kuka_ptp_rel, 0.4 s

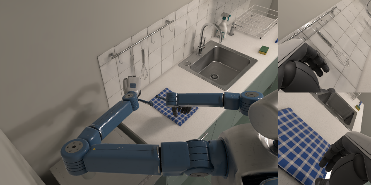R joints 67 -13 -95 62 38 -96 116, 718 233 92, -3 0 -100, 79 -61 -3, 29, tips 21 41 176, 30 91 178, 6 91 178, -17 92 173, -39 95 155. L joints 13 86 -29 119 8 -32 74, 728 514 326, 54 6 -84, -84 8 -53, 45, tips 22 -33 176, 30 -100 178, 6 -100 178, -18 -100 173, -39 -103 155. Torso joints 623. Camera -367 419 1425, 70 5 -72, 1 -100 -6

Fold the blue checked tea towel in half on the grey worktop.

R: PTP_REL {A1 -2.95, A2 -0.78, A3 1.53, A4 -1.29, A5 -4.29, A6 -0.65, A7 0.91}
R: GRIP(28.7)
L: PTP_REL {A1 0.99, A2 0.79, A3 -0.96, A4 0.12, A5 3.46, A6 0.73, A7 -4.77}
L: GRIP(45.0)
